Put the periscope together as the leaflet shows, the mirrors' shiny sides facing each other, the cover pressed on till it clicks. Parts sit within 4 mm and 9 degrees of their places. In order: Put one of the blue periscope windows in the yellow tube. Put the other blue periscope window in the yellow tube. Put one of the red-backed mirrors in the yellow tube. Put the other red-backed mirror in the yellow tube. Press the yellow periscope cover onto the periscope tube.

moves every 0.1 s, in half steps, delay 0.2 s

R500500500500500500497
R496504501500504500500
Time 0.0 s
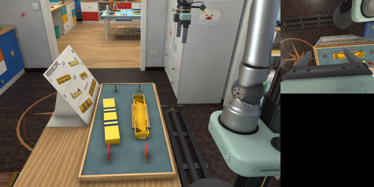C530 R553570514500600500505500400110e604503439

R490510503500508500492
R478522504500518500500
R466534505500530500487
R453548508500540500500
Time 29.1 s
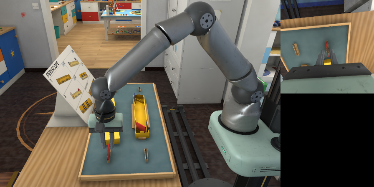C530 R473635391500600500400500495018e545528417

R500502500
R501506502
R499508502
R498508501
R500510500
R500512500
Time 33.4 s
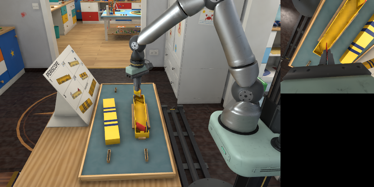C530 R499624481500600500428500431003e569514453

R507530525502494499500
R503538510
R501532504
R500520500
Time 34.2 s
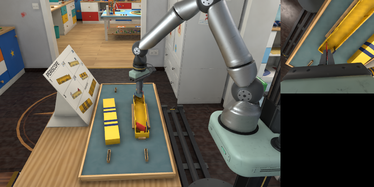C530 R501633489500600500433500426003e565517460

hold
R502502499
R502504499498500501500
R500508500
R500510500
R500512500
R500512500
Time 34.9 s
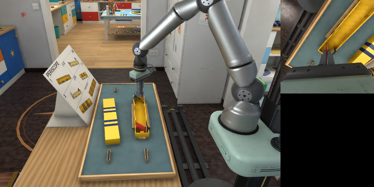C530 R502634489500600499433499426003e565518460

R500510500
R500510500
R500512500
R500512500
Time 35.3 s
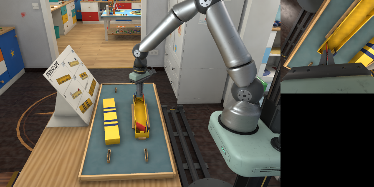C530 R502637489500600499433499426003e564519461

R500510500
R500508500
hold
hold
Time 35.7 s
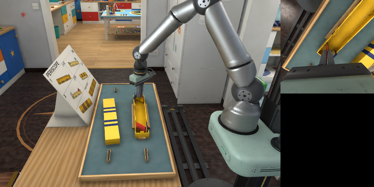C530 R502639489500600499433499426003e563520462

R500500500500500500515
hold
hold
hold
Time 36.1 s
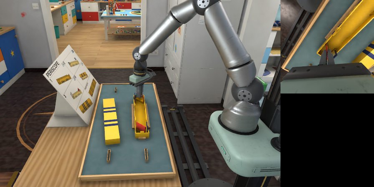C530 R502640489500600499433499426011e562520462

hold
hold
R500488500
R500474500
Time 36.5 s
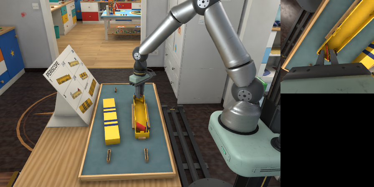C530 R502640489500600499433499426018e562520462

R497458497500502500500
R491450490500504500508
R479458477500510500500
R468474459500518500513
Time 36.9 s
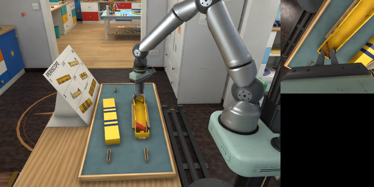C530 R502634489500600499432499426018e565518460

R451488440500526500500e480504480
R439496427500534500512
R433502418499536498500
R432502415500536500512
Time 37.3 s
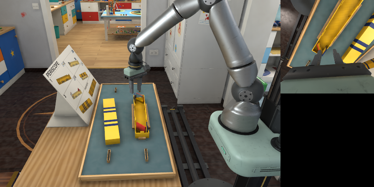C530 R494627480499600500423499436038e564517455

R435500418500536500500
R438500423500536500508
R445502432500532500500
R454506442501526502504
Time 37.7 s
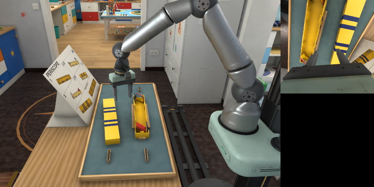C530 R480628462500600500408500460062e555521447

R466518459501518502500
R476532473500512500500
R488542487
R497542495
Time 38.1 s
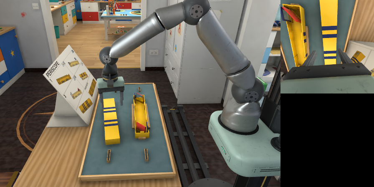C530 R469630449500600500402500479074e547525441

R500532500
R500520500
R500508500
hold
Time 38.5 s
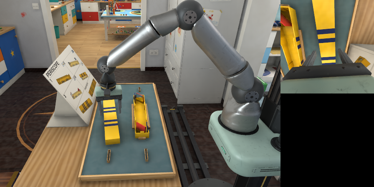C530 R468638447500600500402501482074e543529440

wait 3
R500502500
R499506502
R499508502
R500510500
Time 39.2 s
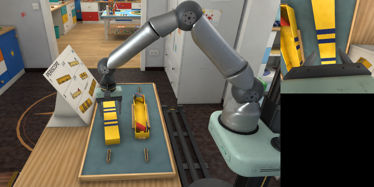C530 R468639447500600500402500482074e542530440

R500510500
R500512500
R500512500
R500510500
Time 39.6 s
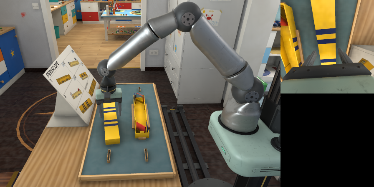C530 R468641448500600500402500482074e541531440

R500510500
R500508500
hold
R500502500
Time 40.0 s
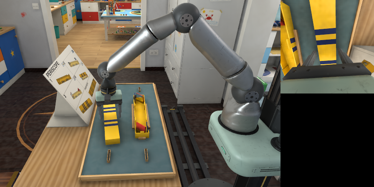C530 R468644448500600500402500482074e540532441

R500502500501502502460
R500500500500502500460
R500498500500500500460
R500500500500500500490
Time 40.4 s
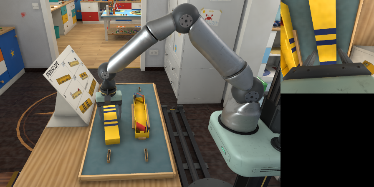C530 R468645448500600500402500482066e540532440

R500500500500500500490
R500500500500500500490
hold
hold
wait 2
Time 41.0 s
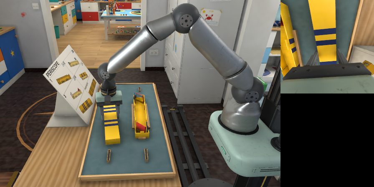C530 R468645448500600500402500483057e540532440

hold
R500488500
R500476500
R500456500
R500440500
R504438501
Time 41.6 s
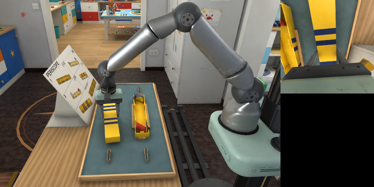C530 R468641448500600500402500483057e541531440

R509448504
R525464508500502500500
R545480513500506500500
R567492520500508500500e549464512
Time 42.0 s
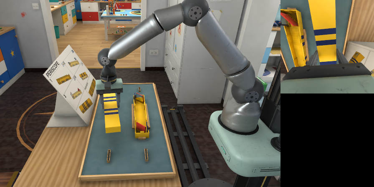C530 R469629448500600500401500483057e547525440

R583498524500508500500
R589498524500508500500
R582498522499510498500
R572500520499508498500
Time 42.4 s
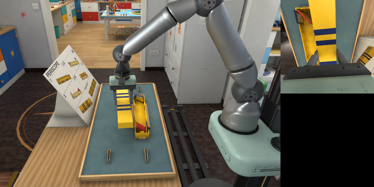C530 R485627453499600500401499489057e557518441

R558502518499506498500
R542510512500504500500
R527518507500504500500
R513518503
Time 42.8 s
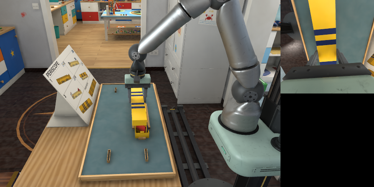C530 R500628457500600500400500494057e568512441

R504514501
hold
hold
hold
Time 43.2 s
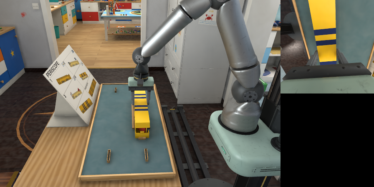C530 R502631458500600500400500496057e568512442

R498500501
hold
R500500500
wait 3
R500502500
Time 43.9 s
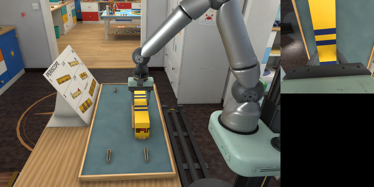C530 R502631458500600500400500496057e568512442

R499506498
R499510498
R500510500
R500510500
R500510500
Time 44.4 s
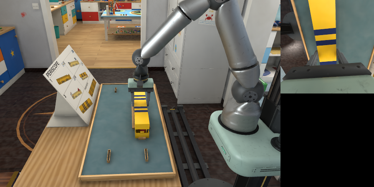C530 R502633457500600500400500496057e567512442

R500510500
R500510500
R500510500
R500510500
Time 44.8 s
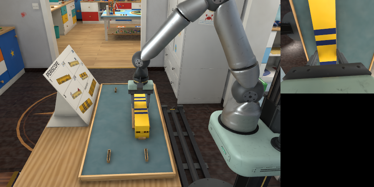C530 R502635457500600500400500496057e565513442

hold
hold
hold
R500504500
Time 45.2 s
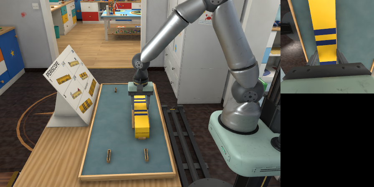C530 R502637457500600500400500496057e564514442

R500510500
R500514500
R500520500
R500524500
R500528500
